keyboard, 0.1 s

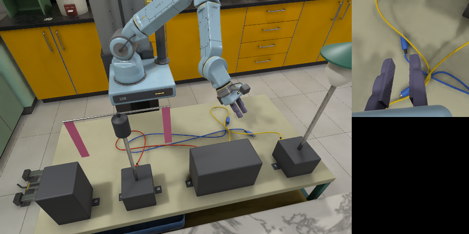R 217 536 590, 52 72 -46, -66 0 -75, 22. Base. Camera 631, -2 68 73, 100 3 0

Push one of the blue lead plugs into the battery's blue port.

> d2 f14 w1
